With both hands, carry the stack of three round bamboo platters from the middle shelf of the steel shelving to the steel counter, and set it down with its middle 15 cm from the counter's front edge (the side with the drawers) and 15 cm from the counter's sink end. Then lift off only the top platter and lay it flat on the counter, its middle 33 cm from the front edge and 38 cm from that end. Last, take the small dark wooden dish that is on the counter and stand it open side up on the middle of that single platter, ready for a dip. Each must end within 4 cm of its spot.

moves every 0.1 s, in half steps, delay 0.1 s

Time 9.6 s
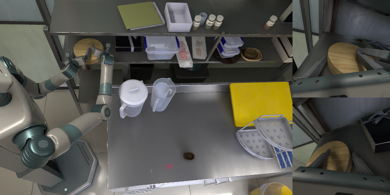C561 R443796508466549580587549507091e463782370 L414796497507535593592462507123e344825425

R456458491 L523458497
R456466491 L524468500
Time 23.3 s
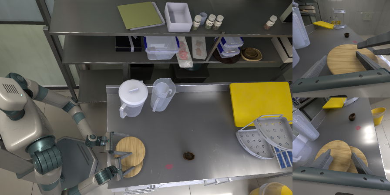C561 R517858321564559548519548415089e404855256 L510862349594535503508488401122e397847414

R585498601511486500500 L583496550495502498500e541470522
R588502593513488501500 L588500543495502498500e545466511
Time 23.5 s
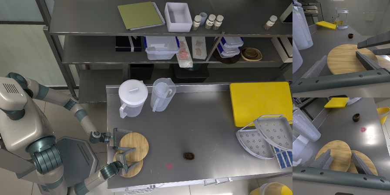C561 R524858328563559550522548415089e414857261 L517862356594534506510488401122e399845417

R592504588511488500500 L593502536495502498500e549464502
R595510581511488500500 L596506529496502498500e553464488
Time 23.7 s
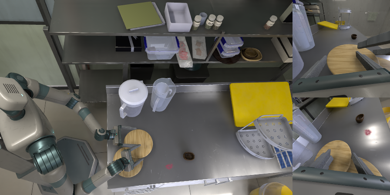C561 R532859335562559552524549416089e423858266 L525863362594534507512488402122e403842419

R596514575 L599510524496502498500e555464478
R592520569510490502500 L595518518e555464469
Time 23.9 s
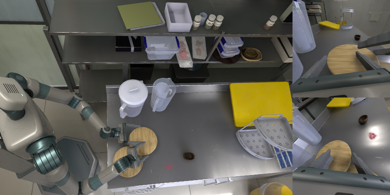C561 R541860340560559554526549417089e432858269 L533864368593534510515488402122e407839418

R585524561 L589522511495504498500e552464462
R569530552508492501500 L574526502e545470457
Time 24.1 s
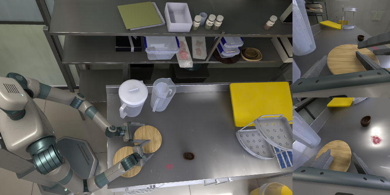C561 R552863345559559555527549418089e444856274 L544867373593535511516488402122e413835414

R551534544 L556528492495504498500e537476455
R529532534509494500500 L535528485
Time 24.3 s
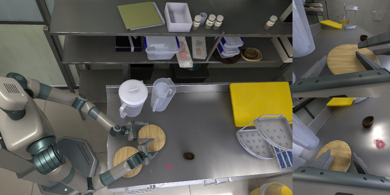C561 R558865347558559556528550418089e446855276 L549869375593534512517488402121e415834413

R511526529 L519522478
R500518526 L509514475
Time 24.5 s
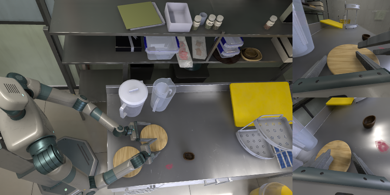C561 R562870349558559556529549418089e449855277 L553874376593535513519488403121e418833408

R495512522 L502508475
R493506516506496501500 L501500478496508498500
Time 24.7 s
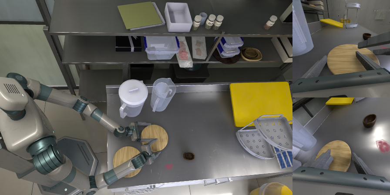C561 R563871349558559556529549418089e449855277 L553875376593535513519488403121e418833407

R494500508504496502500 L497496486498506499500
R497498501502498501500 L494496493498504499500
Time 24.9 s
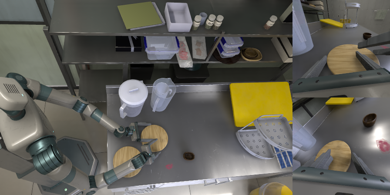C561 R563872349559558556529549418088e449855277 L553876376593534513518488402121e418833407

R500498496 L493496501498502499500
R500498496502500501500
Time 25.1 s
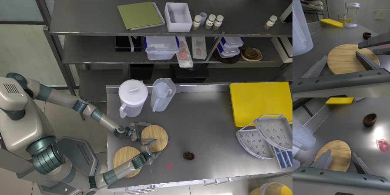C561 R563872349558559556530549418087e449855277 L553876376593534513518488402119e417833407

R500496496500500500500 L495496502
L497496503
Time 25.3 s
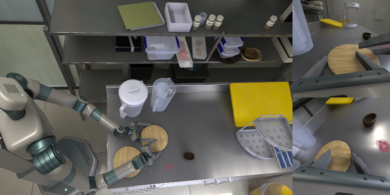C561 R563872348558559557530550418086e449855276 L553876376593534512517488402119e417833408

R498496499
hold
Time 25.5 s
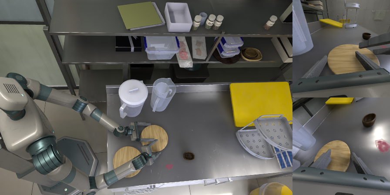C561 R563872348558559556530549418086e449855276 L553876376593534512517487402119e417833408

R497496501 L497494501
R501486498 L495484502503500499500
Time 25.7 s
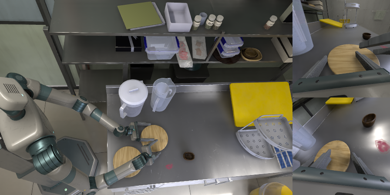C561 R563872348558559557530549418086e449855276 L553876376593534512517487402119e417833408

R508472492496500498504 L488472501503502497500
R530456481491500496500 L473452492507504494500e490502533
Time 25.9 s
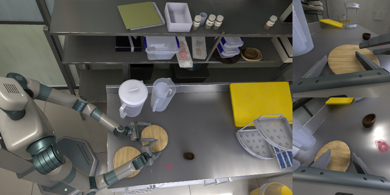C561 R564871348558559556530549418086e449855276 L553875377593534512517488402119e417833408

R554448471486500492517 L454438480512508492500
R581452464478500490500 L433436458518512488500
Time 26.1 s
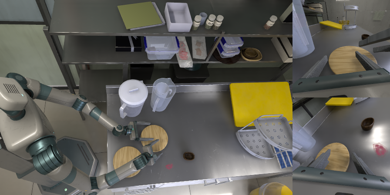C561 R567868346559560555530547417104e452854276 L550871376594532512516490402119e416834411

R598462460473500488503 L419444440524514484500e459528530
R605474459469502486500 L409454428528516482500e456532520
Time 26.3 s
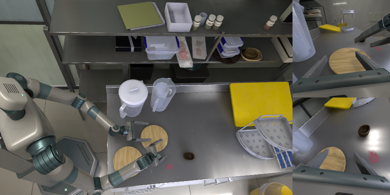C561 R574864343561561551532540414110e458850275 L545865372595528510512495401119e413835415

R605484461468502484500 L407462422529518478500e456530516
R598492466470502485500 L407470422532520477500e458528510
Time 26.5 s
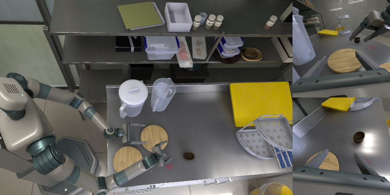C561 R586862338564564543533528410109e469845275 L535861364598521507505506400119e407839418

R592496470471500485500 L410476421532520477500e462524507
R586500474474500489500 L410478421532520477500e465522504
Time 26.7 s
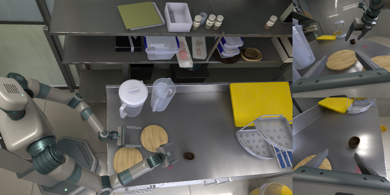C561 R593862336566564539534520408109e472843276 L529859359599515503501513401119e405841419

R583502475476502490500 L407482418531520479500e467520501
R579502478481502489500 L406484415531520479500e469520497
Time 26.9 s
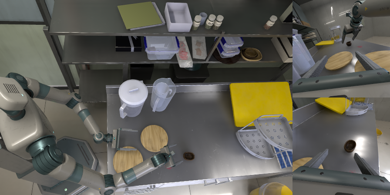C561 R600862334568565534535512407109e477839277 L521857352600509499497523403119e402843419

R572504481484502491500 L404486414528518482500e473520492
R562502483487500494500 L412488422522514484500e477518488
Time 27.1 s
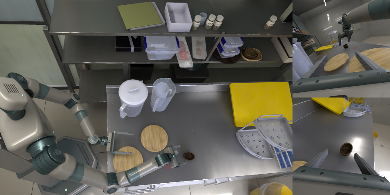C561 R608863332570565530534506406109e482836279 L513856344600503493493532406119e399844419

R549502489491500496500 L422490433516510488500e480516485
R534500491 L443492451510508491500
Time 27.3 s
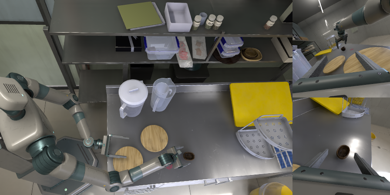C561 R614863330571565527534501406109e487831282 L504855336599499489490540409119e396847418

R519500497 L461492465
R509498500 L479496482
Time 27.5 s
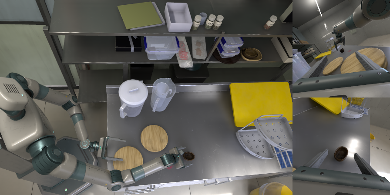C561 R616864330572565526534500406109e488830283 L501855333599497487489542410119e395848417

hold
hold
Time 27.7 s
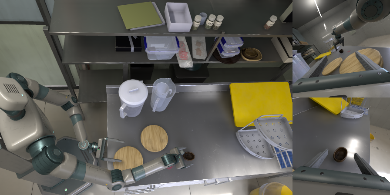C561 R617864330572565526534500406109e489830283 L499855332599497487489542410119e394848416

hold
R501504503
R508514506
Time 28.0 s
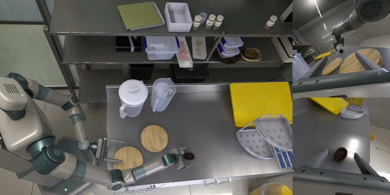C561 R618864330572565526534500406109e489829284 L499855332599497487489542410119e394848416

R518534508499502497500
R526548511
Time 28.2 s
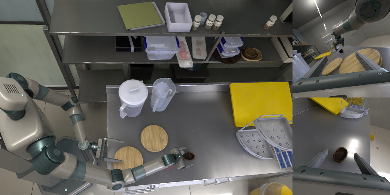C561 R619866330572565526534500406109e490829285 L499855332599497487489542410119e394848416

R528556510
R526550509501502498500
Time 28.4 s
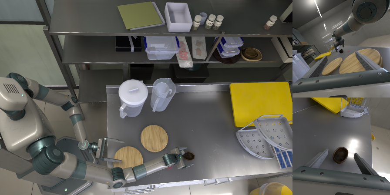C561 R621869331572564526534500406109e491828287 L499855332599497487489542410119e394848416

R518540508501502498500
R511526505 L496496500
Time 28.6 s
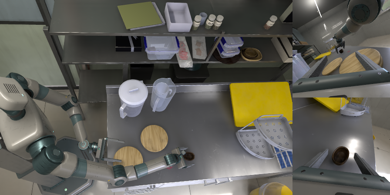C561 R623874332573564526534500406109e493827290 L499855332599497487489542410119e394848416

hold
R500502500
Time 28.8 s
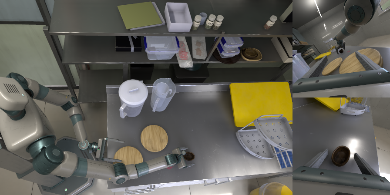C561 R625878333573563525533500406109e494825293 L499855332599497487489542410119e394848416

hold
R497496501500500500460
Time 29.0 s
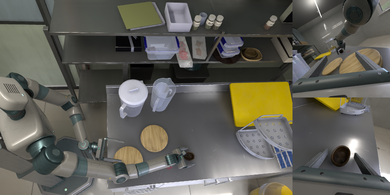C561 R625878332573563525533500406109e494825293 L499855332599497487489542410119e394848416

R496496500500500500460
R496496500500500500460
